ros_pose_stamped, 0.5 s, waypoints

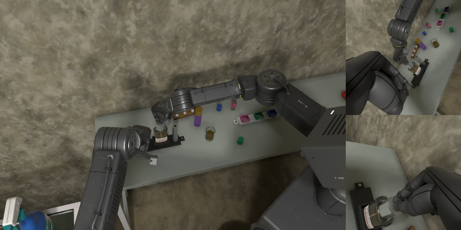R 641 -11 1043, 0 0 -100, 98 18 0, 0, tips 12 33 105, 20 41 105, 5 42 106, -8 34 55, -18 33 50. L 457 187 1256, 0 0 -100, -54 84 0, 0, tips 17 -37 67, 14 -40 105, 5 -37 63, -8 -34 56, -18 -33 50. Base. Camera 106 391 1902, 47 -42 -78, -66 -75 0
right_pose: {position: {x: 0.6411, y: -0.0109, z: 1.0430}, orientation: {x: 0.639, y: 0.769, z: 0.003, w: 0.001}}
right_gripper: {position: 0.0000}
right_thumb: {thumb_x: 0.0124, thumb_y: 0.0334, thumb_z: 0.1052}
right_index: {index_x: 0.0198, index_y: 0.0409, index_z: 0.1052}
right_middle: {middle_x: 0.0052, middle_y: 0.0422, middle_z: 0.1056}
right_ring: {ring_x: -0.0084, ring_y: 0.0338, ring_z: 0.0554}
right_little: {little_x: -0.0183, little_y: 0.0328, little_z: 0.0503}
left_pose: {position: {x: 0.4572, y: 0.1865, z: 1.2555}, orientation: {x: -0.282, y: 0.959, z: -0.002, w: 0.002}}
left_gripper: {position: 0.0000}
left_thumb: {thumb_x: 0.0174, thumb_y: -0.0370, thumb_z: 0.0674}
left_index: {index_x: 0.0144, index_y: -0.0402, index_z: 0.1046}
left_middle: {middle_x: 0.0049, middle_y: -0.0365, middle_z: 0.0627}
left_ring: {ring_x: -0.0082, ring_y: -0.0339, ring_z: 0.0556}
left_little: {little_x: -0.0184, little_y: -0.0327, little_z: 0.0499}
base: {forward: 0.0000, left: 0.0000, turn_left: 0.000}

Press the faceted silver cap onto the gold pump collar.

right_pose: {position: {x: 0.6411, y: -0.0116, z: 1.0260}, orientation: {x: 0.639, y: 0.770, z: -0.002, w: 0.001}}
right_thumb: {thumb_x: 0.0137, thumb_y: 0.0492, thumb_z: 0.0984}
right_index: {index_x: 0.0183, index_y: 0.0347, index_z: 0.1031}
right_middle: {middle_x: 0.0043, middle_y: 0.0357, middle_z: 0.1021}
right_ring: {ring_x: -0.0084, ring_y: 0.0338, ring_z: 0.0516}
right_little: {little_x: -0.0166, little_y: 0.0328, little_z: 0.0467}
left_pose: {position: {x: 0.4577, y: 0.1865, z: 1.2552}, orientation: {x: -0.282, y: 0.959, z: -0.002, w: 0.001}}
left_thumb: {thumb_x: 0.0174, thumb_y: -0.0371, thumb_z: 0.0673}
left_index: {index_x: 0.0144, index_y: -0.0405, index_z: 0.1057}
left_middle: {middle_x: 0.0052, middle_y: -0.0369, middle_z: 0.0635}
left_ring: {ring_x: -0.0082, ring_y: -0.0338, ring_z: 0.0560}
left_little: {little_x: -0.0177, little_y: -0.0328, little_z: 0.0500}
